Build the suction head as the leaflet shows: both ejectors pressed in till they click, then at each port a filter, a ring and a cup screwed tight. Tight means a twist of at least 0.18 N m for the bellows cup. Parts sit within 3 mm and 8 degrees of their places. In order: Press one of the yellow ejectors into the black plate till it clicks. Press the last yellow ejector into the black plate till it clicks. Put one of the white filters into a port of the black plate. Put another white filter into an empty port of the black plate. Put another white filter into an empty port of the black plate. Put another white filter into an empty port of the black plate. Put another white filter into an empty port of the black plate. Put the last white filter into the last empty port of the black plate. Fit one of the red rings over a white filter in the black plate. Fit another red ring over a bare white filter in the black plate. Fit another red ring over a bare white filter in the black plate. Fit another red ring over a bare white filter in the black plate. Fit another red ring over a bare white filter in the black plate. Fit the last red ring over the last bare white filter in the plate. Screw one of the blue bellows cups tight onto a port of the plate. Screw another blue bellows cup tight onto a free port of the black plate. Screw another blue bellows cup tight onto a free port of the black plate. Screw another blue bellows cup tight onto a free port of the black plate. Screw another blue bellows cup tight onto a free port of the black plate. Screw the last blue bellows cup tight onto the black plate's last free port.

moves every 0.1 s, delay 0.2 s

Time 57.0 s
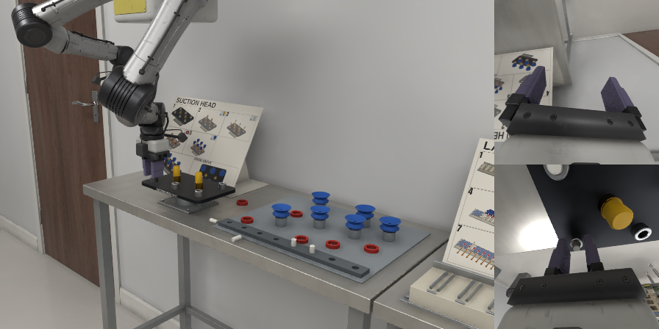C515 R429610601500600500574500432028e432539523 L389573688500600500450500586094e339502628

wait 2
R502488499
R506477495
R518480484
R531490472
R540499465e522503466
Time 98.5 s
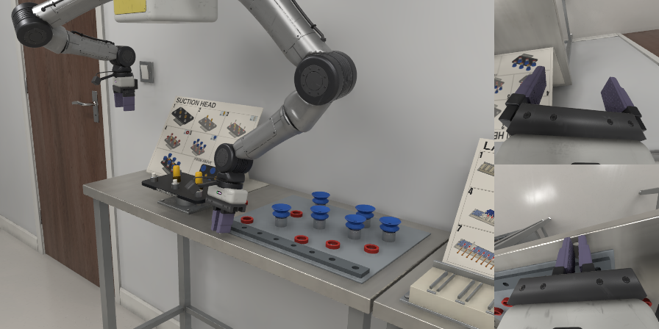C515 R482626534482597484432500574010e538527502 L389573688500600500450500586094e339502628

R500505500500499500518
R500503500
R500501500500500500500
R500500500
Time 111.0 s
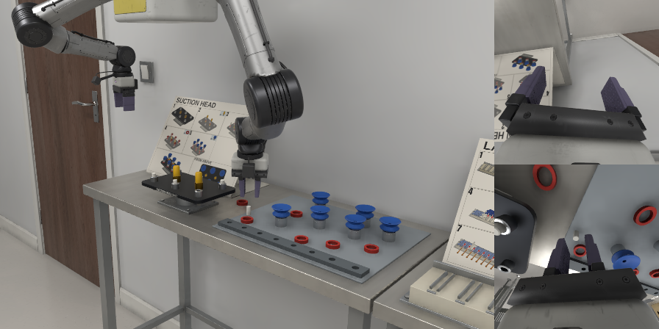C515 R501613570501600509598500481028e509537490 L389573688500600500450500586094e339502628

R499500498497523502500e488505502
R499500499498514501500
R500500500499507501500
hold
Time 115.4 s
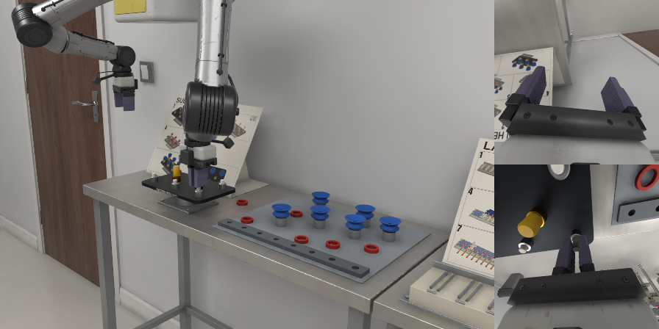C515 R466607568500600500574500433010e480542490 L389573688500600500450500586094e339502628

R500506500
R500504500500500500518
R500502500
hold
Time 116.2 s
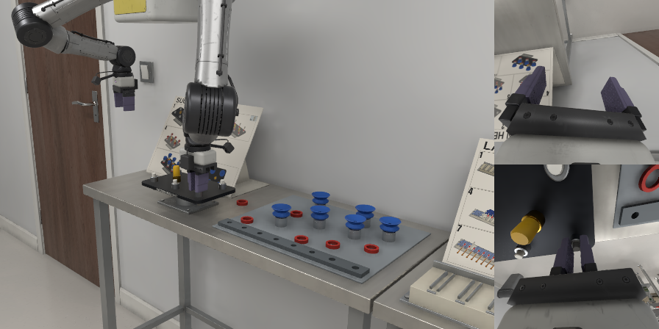C515 R466610568500600500574500433019e480542490 L389573688500600500450500586094e339502628

hold
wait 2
R501487501500500500515
R503474503500498500500
R509472507500484500500
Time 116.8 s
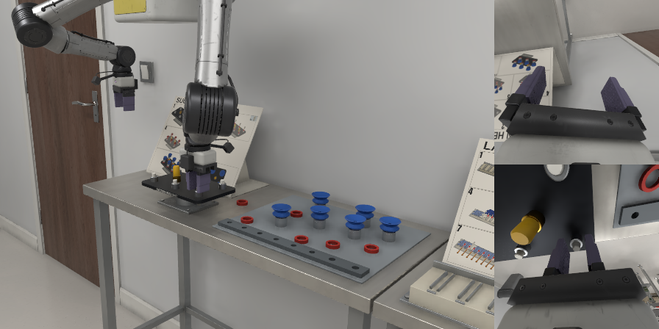C515 R466609568500600500574500433028e480542490 L389573688500600500450500586094e339502628

R514479512500468500500e533505512
R519488517500456500500e546507521
R520495518500448500500
R522500519500445500500
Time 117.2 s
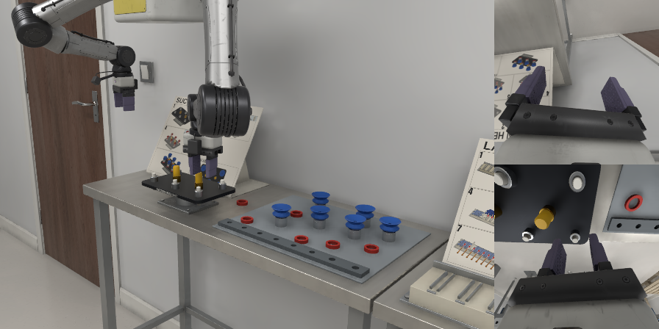C515 R470599572500600500591500458043e486543492 L389573688500600500450500586094e339502628

R523502519499445500500
R524502521499445500500
R523502521500445500500
R524502520500445500500
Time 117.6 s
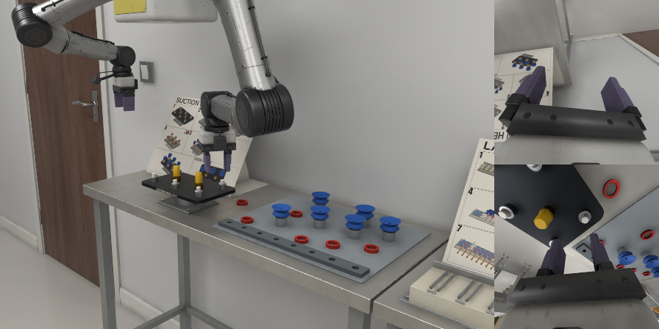C515 R479599580500600500593500536043e507544503 L389573688500600500450500586094e339502628

R523502520500445501500
R522504520500445501500
R519508518500446500500
R517515515500454500500
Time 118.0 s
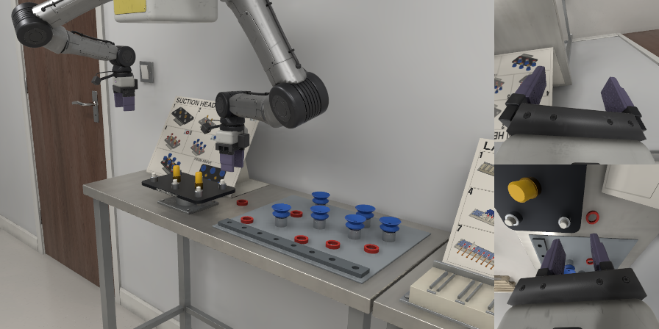C515 R489600588500600500538500592043e526541516 L389573688500600500450500586094e339502628

R515521513500465500500
R510523508500481500500
R505522504500493500500
R501517501
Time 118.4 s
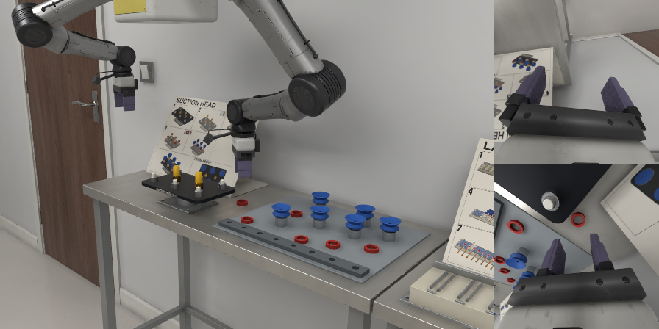C515 R497607594501600500479500598043e537535528 L389573688500600500450500586094e339502628

R501509500
R500503500
R500501500
hold
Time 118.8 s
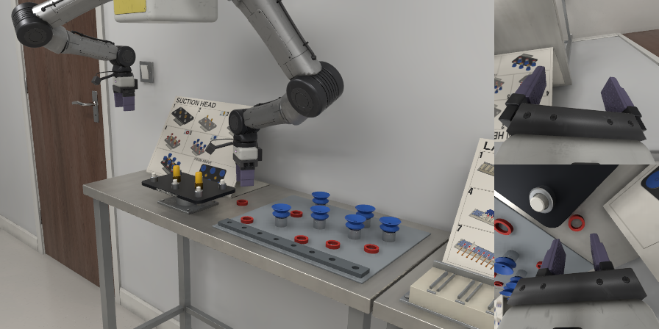C515 R497613595500600500476500597043e537536530 L389573688500600500450500586094e339502628

hold
R500510500
R499520501
R499524501
R500523501
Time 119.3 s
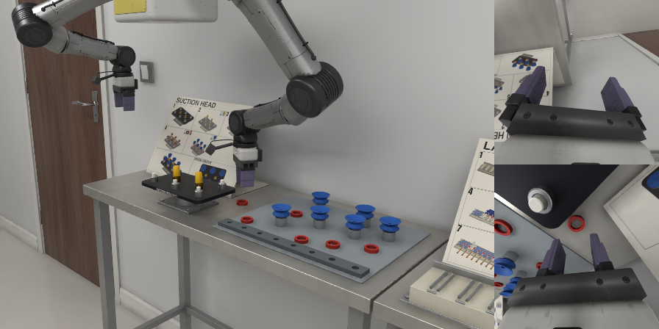C515 R497614595500600500477500597043e536537530 L389573688500600500450500586094e339502628

R501521500
R500519500500500500485
R499514500
R500508499
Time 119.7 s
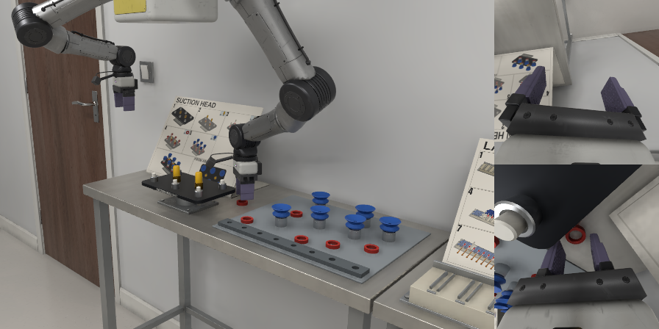C515 R497624595500600500477500597043e532539532 L389573688500600500450500586094e339502628

hold
R500501500
hold
hold
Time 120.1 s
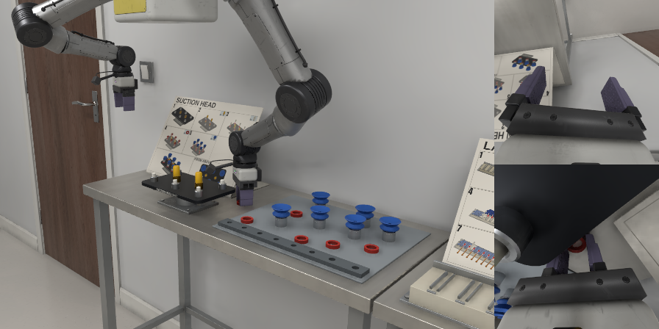C515 R497628595500600500476500597030e531540533 L389573688500600500450500586094e339502628

R500488500
R500474500e513492496
R499461501
R496455502500502500500
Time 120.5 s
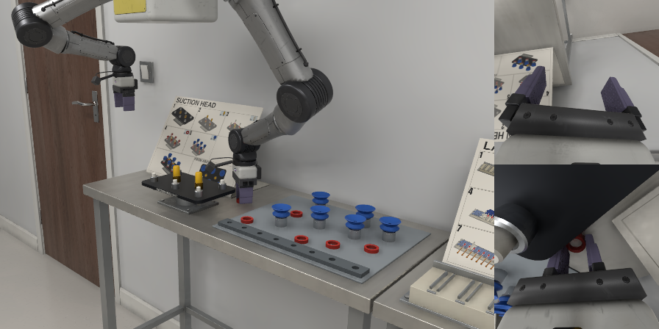C515 R497625595500600500477500597029e531540533 L389573688500600500450500586094e339502628

R488457505500512500500
R480466508500524500500
R472478511500538500500
R467487513500548500500
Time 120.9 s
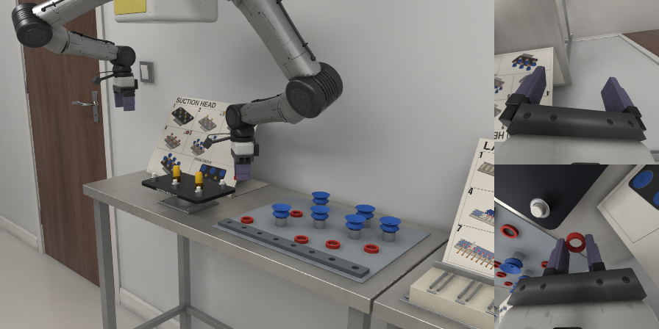C515 R494608596501600500488500599029e536537530 L389573688500600500450500586094e339502628

R464494514500552500500
R462497515500553500500
R461498515500553500500
R461498515500553500500
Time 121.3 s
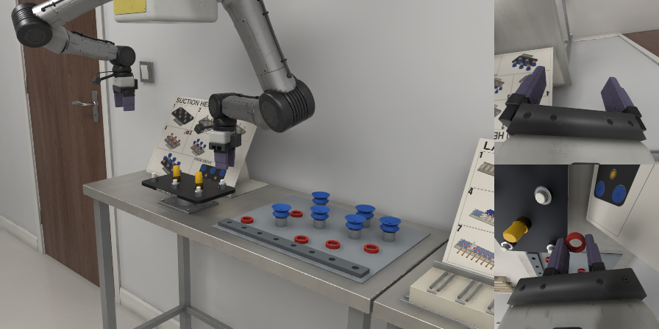C515 R480602602500600500554500584029e521546530 L389573688500600500450500586094e339502628

R461498515500553500500
R461498515500552499500
R461498515501552499500
R462498515501553500500e438499506
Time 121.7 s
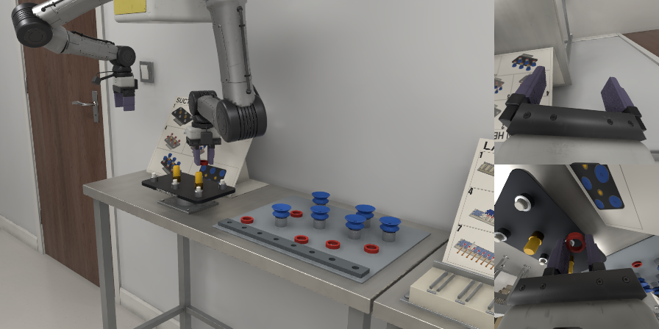C515 R464602609500600499597500522029e495554532 L389573688500600500450500586094e339502628

R465499514500551500500
R469501512500545500500
R477506508500531500500
R487511505501516499500
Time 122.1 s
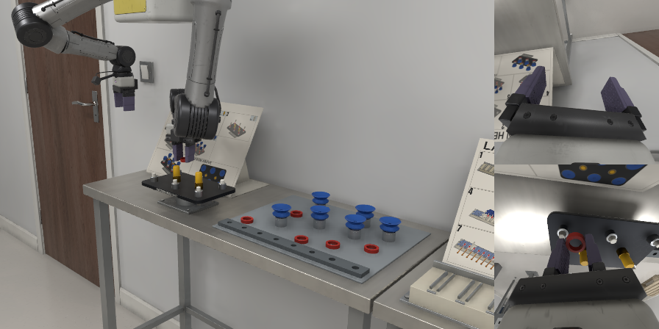C515 R449601615500600499587500450029e468554535 L389573688500600500450500586094e339502628

R497510503
R499507500500501500500
hold
R500501500
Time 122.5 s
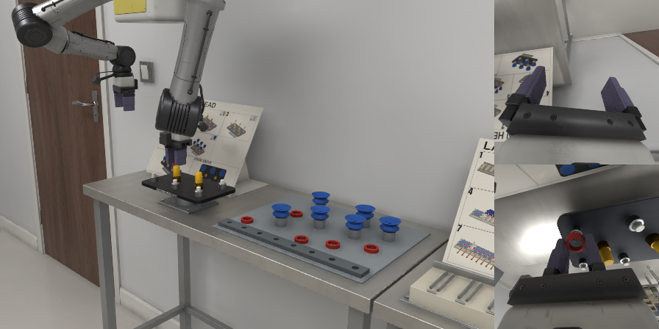C515 R444605617501600500574499432029e458552537 L389573688500600500450500586094e339502628

hold
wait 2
R500502500
R500505500
R500506500
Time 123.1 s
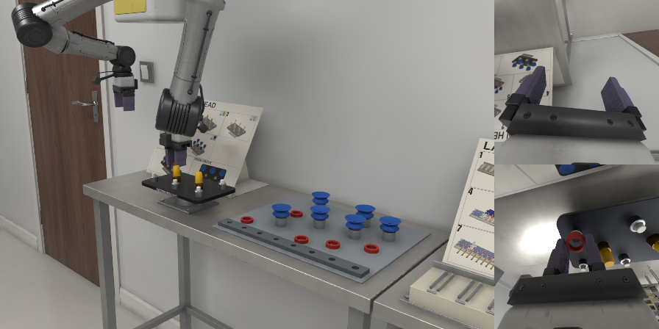C515 R444606617500600500574500432029e458552537 L389573688500600500450500586094e339502628

R500506500
R500506500
R499505500
R499503500
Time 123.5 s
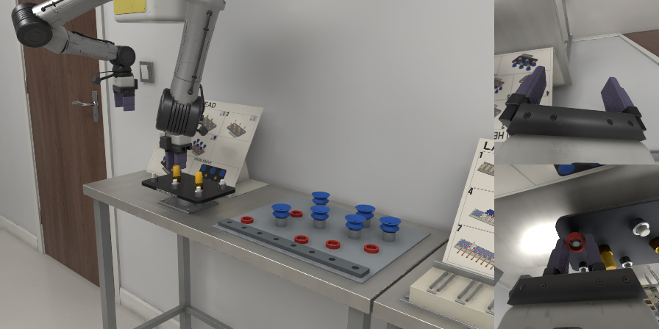C515 R444608617500600500574500432029e458552538 L389573688500600500450500586094e339502628

R499502500
R500502500500500500497
R500501499500500500506
R501501499
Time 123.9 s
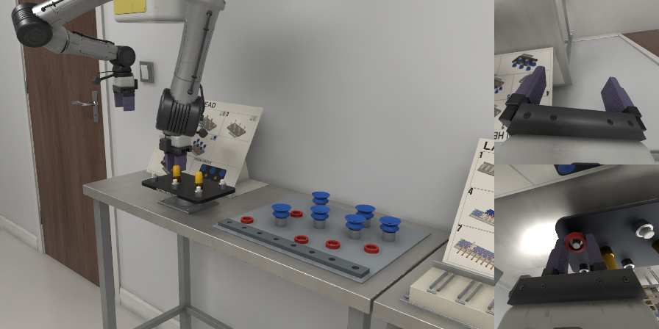C515 R444609617500600500574500432032e458552538 L389573688500600500450500586094e339502628

R501501500500500500504
R501501501
R501501502
R500503501
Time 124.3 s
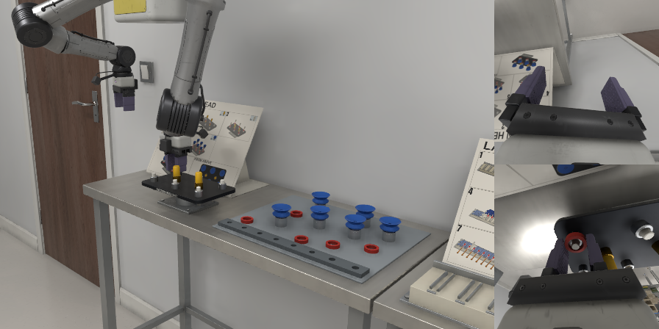C515 R444610617500600500574500432032e458552538 L389573688500600500450500586094e339502628

R500505501
R500506500
R500506500
R500506500500500500515
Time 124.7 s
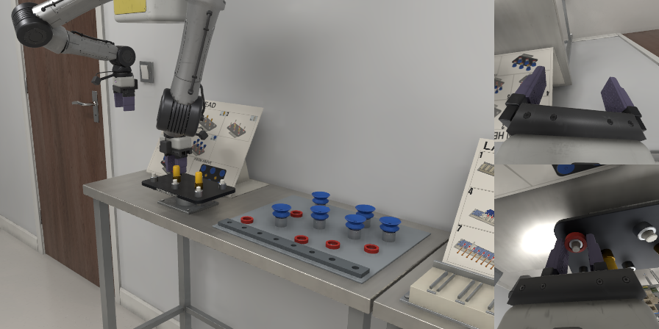C515 R444611617500600500574499432032e458552538 L389573688500600500450500586094e339502628

hold
hold
hold
hold
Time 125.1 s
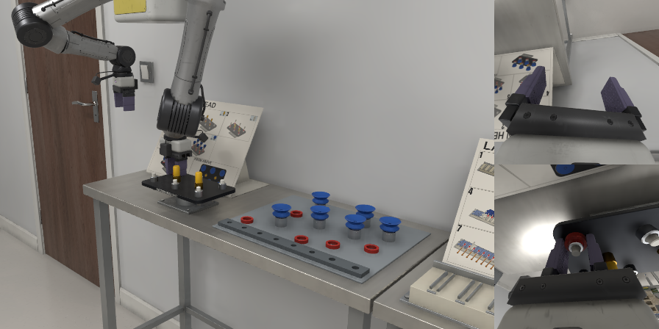C515 R444613617500600500574500432033e459552538 L389573688500600500450500586094e339502628

hold
hold
hold
R500488500
R500474500e501500495
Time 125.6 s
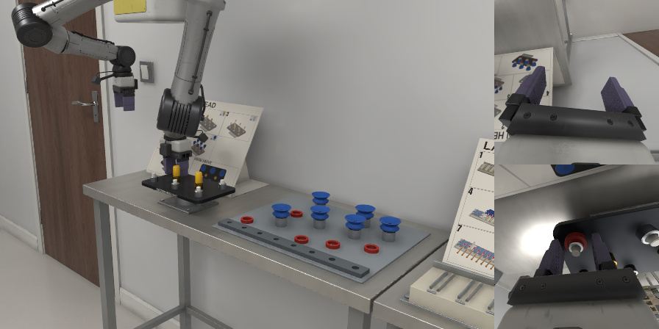C515 R444613617500600500574500432048e459552538 L389573688500600500450500586094e339502628

R501460498
R506456494
R517467482
R529484469
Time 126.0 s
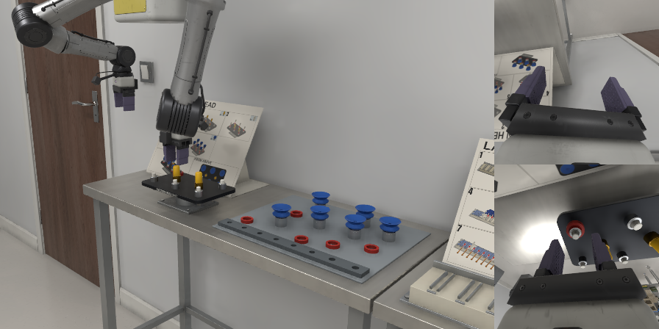C515 R444601617500600500574500432048e458552537 L389573688500600500450500586094e339502628

R536497461
R537503460e527499459
R537505461500500500500
R538505462
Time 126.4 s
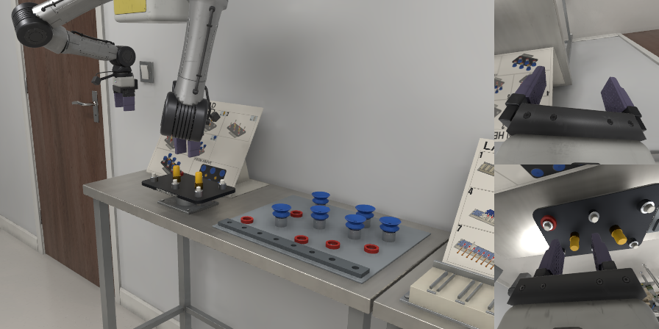C515 R456594604500600500574500432048e463552525 L389573688500600500450500586094e339502628

R537505461
R537505461
R537505461
R537505461e529484462
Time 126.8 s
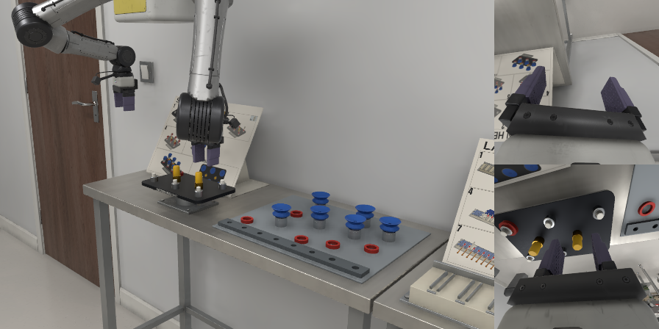C515 R471596587500600500574500432048e474549507 L389573688500600500450500586094e339502628

R537505461e530481463
R537505461
R536506462
R533511464
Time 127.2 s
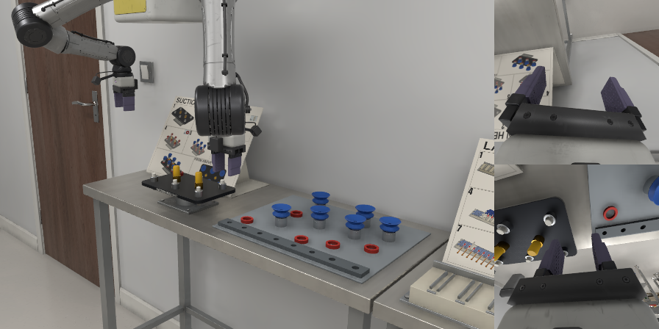C515 R487598570500600500574500433048e485543491 L389573688500600500450500586094e339502628

R524524475
R513536486
R505535496
R501525499
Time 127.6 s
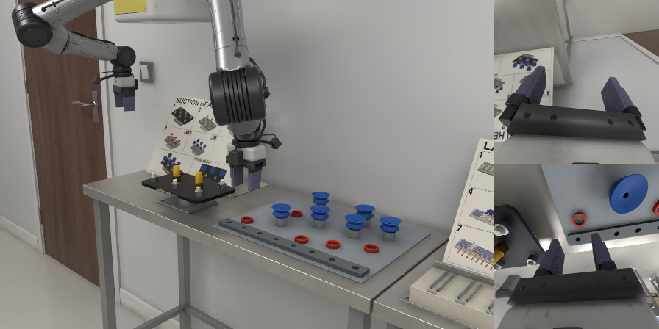C515 R498606557500600500574500432048e493534480 L389573688500600500450500586094e339502628

R500515500
R500508500
R500503500
hold
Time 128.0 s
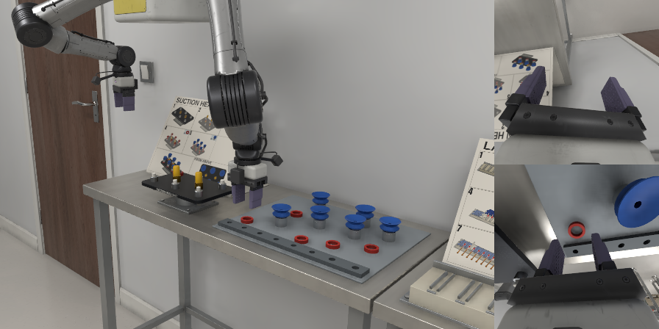C515 R499616557500600500574500432048e493536482 L389573688500600500450500586094e339502628

hold
R500512500
R500523500
R500525500
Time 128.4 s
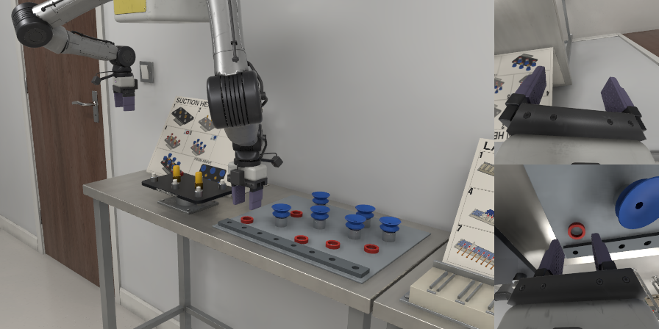C515 R499617556500600500574500432048e492536482 L389573688500600500450500586094e339502628

R500519500500500500481
R500513500
R499507500
R500503499
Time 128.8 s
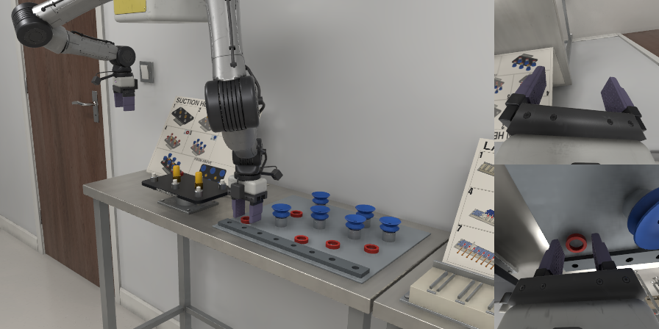C515 R499626556500600500574500432048e491539486 L389573688500600500450500586094e339502628

hold
R500500500
hold
hold
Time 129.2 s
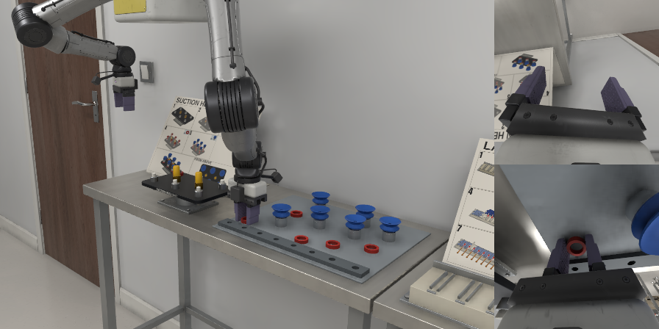C515 R499627556500600500574500432029e491539486 L389573688500600500450500586094e339502628

R499487500
R498472501
R494459503e505491487
R487453508
R476455515
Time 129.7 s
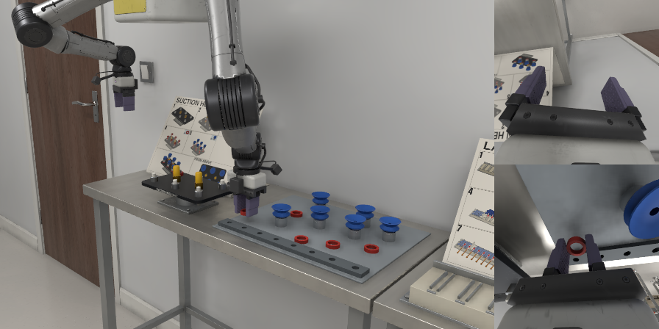C515 R498620557500600500574500432029e491538484 L389573688500600500450500586094e339502628

R466463521
R458475527
R454484529
R452490530
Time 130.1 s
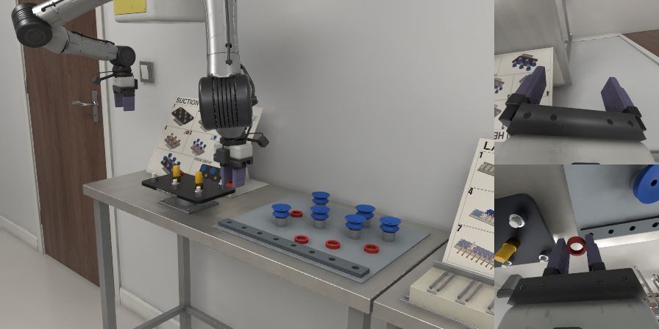C515 R487602564500600500574500432029e488538483 L389573688500600500450500586094e339502628

R451492529
R452494530e468512529
R452494529e469510530
R452494530e468507531
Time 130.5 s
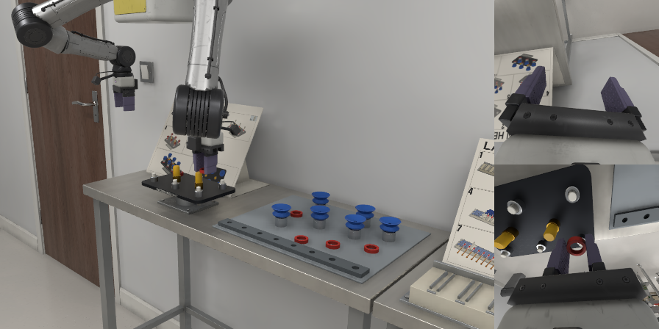C515 R468598577500600500574500432029e474544494 L389573688500600500450500586094e339502628

R451494529e467505531
R452493530
R453495529
R457505527
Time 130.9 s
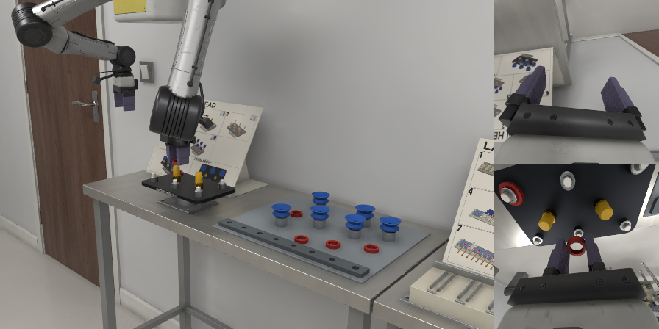C515 R447596589500600500574500432029e461547507 L389573688500600500450500586094e339502628

R463517522
R477523514
R490523506
R499517501
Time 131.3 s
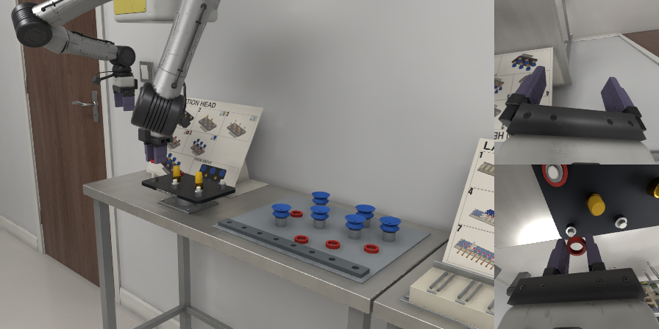C515 R431599600500600500574499432029e449547520 L389573688500600500450500586094e339502628

R501510500
hold
hold
hold
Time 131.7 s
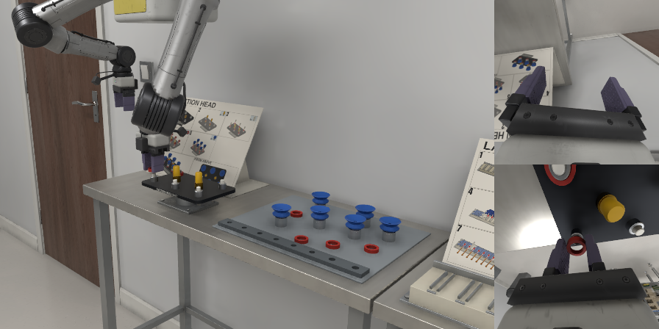C515 R429606601500600500574500432029e448547523 L389573688500600500450500586094e339502628

R500501500
R500504500
R500506500
R500506500
R500506500
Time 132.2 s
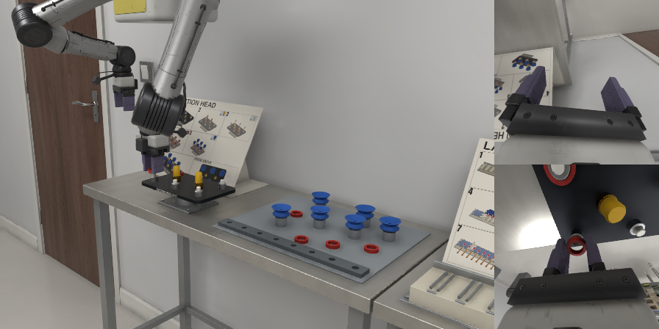C515 R429606601500600500574500432029e449548523 L389573688500600500450500586094e339502628

R500506500
R500505500
R499503500
R499502500
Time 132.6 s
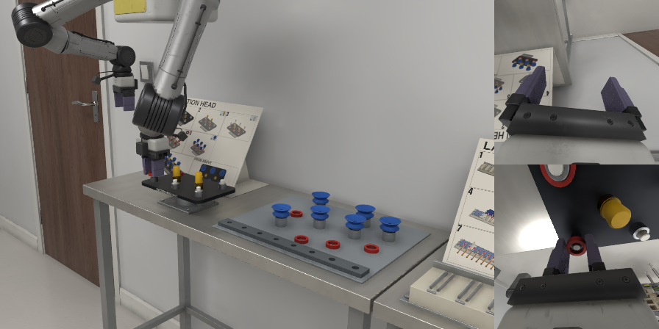C515 R429609601500600500574500432030e449548523 L389573688500600500450500586094e339502628

R499501499500500500497
R500501499e504501500
R501501499500500500505
hold
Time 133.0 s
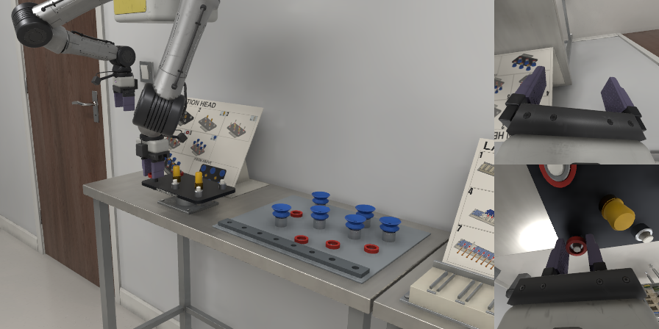C515 R429610601500600500574500432031e449548524 L389573688500600500450500586094e339502628

R501501500
R501503501
R500505501
R500505501
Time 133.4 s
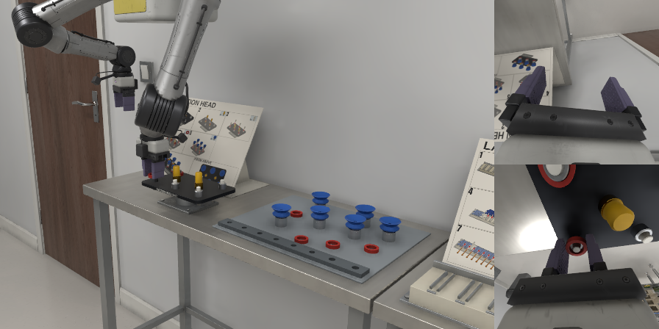C515 R429610601500600500574500432032e450548524 L389573688500600500450500586094e339502628

R500505500
R500506500
R500505499500500500516
hold
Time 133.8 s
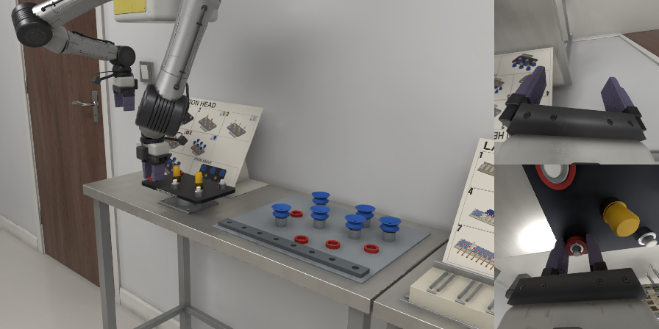C515 R429612601500600500574500432032e450548524 L389573688500600500450500586094e339502628

hold
R500500500
hold
hold
